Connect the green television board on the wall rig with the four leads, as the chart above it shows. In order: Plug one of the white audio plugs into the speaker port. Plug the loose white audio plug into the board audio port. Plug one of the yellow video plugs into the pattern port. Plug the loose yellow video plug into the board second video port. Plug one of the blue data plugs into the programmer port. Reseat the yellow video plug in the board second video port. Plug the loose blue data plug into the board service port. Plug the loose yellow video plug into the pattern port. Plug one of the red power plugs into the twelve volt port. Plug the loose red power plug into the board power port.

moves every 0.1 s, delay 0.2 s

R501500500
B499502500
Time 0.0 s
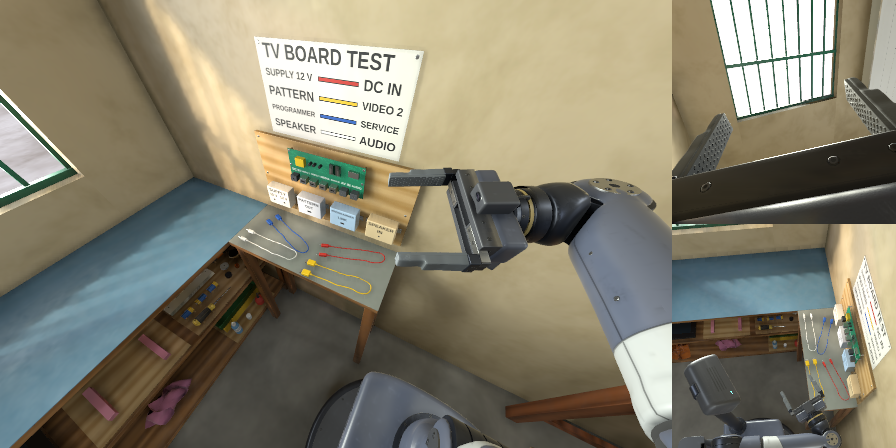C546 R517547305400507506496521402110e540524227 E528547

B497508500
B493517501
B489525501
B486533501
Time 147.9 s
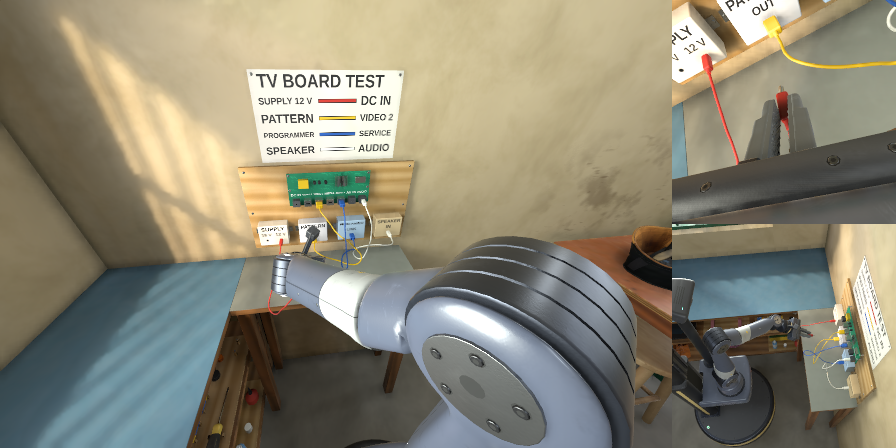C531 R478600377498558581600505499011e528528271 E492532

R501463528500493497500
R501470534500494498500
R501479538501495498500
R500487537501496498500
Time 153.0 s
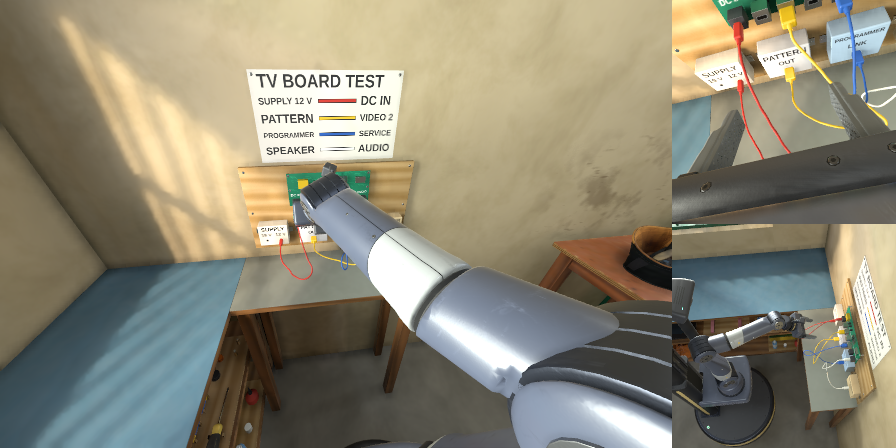C531 R491573375483564575597500522092e538528253 E492532

R524506485498497499500
R514503492499498499500
R506501497
hold
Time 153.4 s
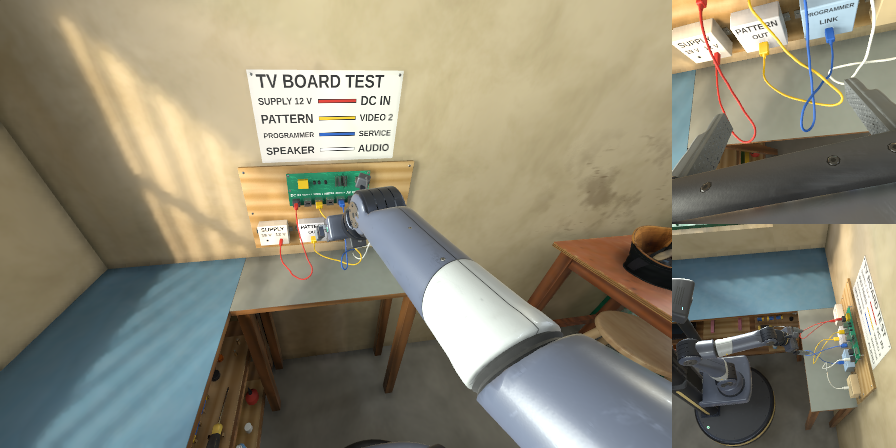C531 R504576367479567571596500528109e539530244 E492532

hold
hold
hold
R501500501
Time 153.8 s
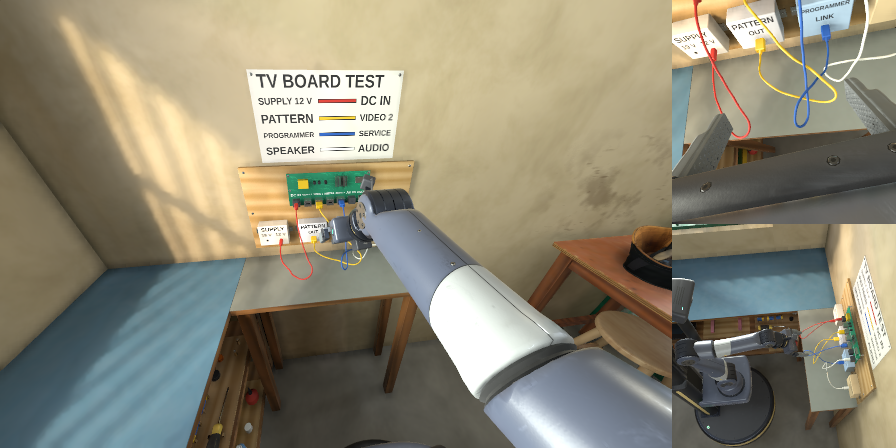C531 R505576367479567571596500528109e539530244 E492532

hold
hold
hold
hold
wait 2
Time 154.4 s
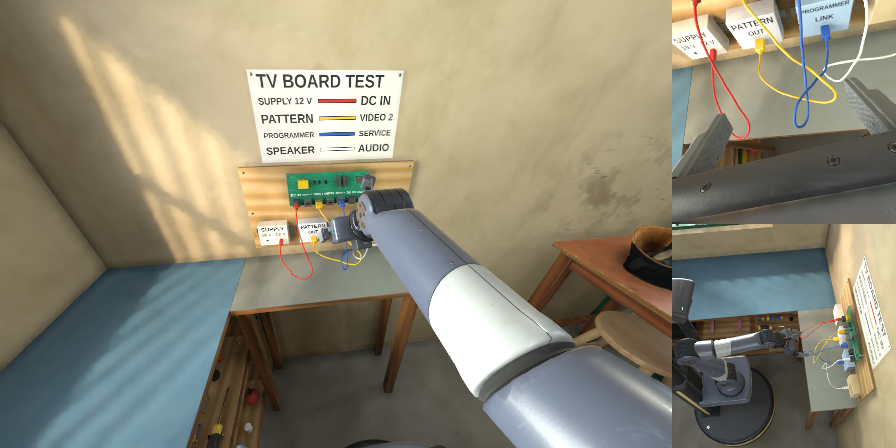C531 R505576367479567571596500528109e539530244 E492532

hold
hold
hold
hold
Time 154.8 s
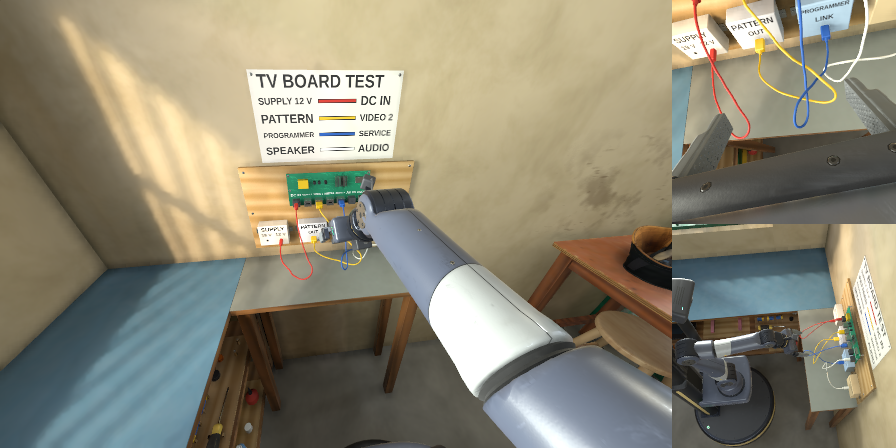C531 R505576367479567571596500528109e539530244 E492532

done
